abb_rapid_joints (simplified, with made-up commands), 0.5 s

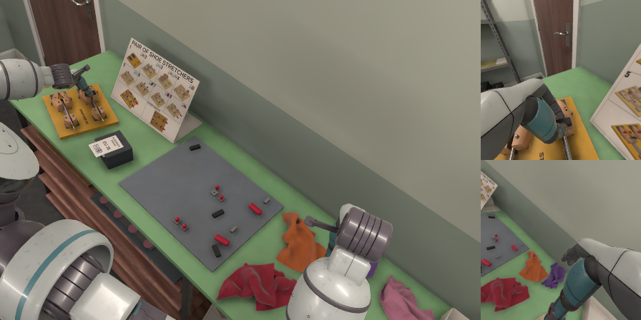R joints 30 67 47 108 75 -111 1, 465 -672 458, 0 0 -100, 100 0 0, 119, tips 21 -14 152, 30 130 154, 6 130 155. L joints 101 60 -97 80 -136 50 -67, 883 534 80, 38 -24 -89, -48 -88 3, 2, tips 21 -42 153, 24 -73 155, 9 -55 78. Torso joints 484. Base. Camera -152 -605 1303, 64 23 -74, 46 -88 13
T_ROB_R: MoveAbsJ [30.3,67.0,47.3,107.8,74.9,-110.6,0.5], v10, fine, tool0;
T_ROB_R: g_MoveTo 119.0;
T_ROB_R: Set_thumb [21.3,-13.6,151.9];
T_ROB_R: Set_index [30.0,129.6,153.6];
T_ROB_R: Set_middle [5.7,130.3,154.5];
T_ROB_L: MoveAbsJ [100.6,60.1,-97.0,79.8,-135.7,49.9,-67.0], v10, fine, tool0;
T_ROB_L: g_MoveTo 2.3;
T_ROB_L: Set_thumb [21.3,-41.7,152.7];
T_ROB_L: Set_index [23.9,-73.4,155.3];
T_ROB_L: Set_middle [8.5,-55.4,78.4];
Set_torso [484.1];
Set_base [0.0,0.0,0.0];

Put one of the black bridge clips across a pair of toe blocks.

T_ROB_R: MoveAbsJ [30.3,67.1,47.2,107.8,74.9,-110.5,0.6], v10, fine, tool0;
T_ROB_L: MoveAbsJ [100.2,59.9,-97.0,79.4,-135.8,49.5,-66.9], v20, fine, tool0;
T_ROB_L: g_MoveTo 0.1;
T_ROB_L: Set_thumb [23.0,-52.2,149.5];
T_ROB_L: Set_index [26.0,-62.8,151.8];
Set_base [-0.1,0.0,0.0];
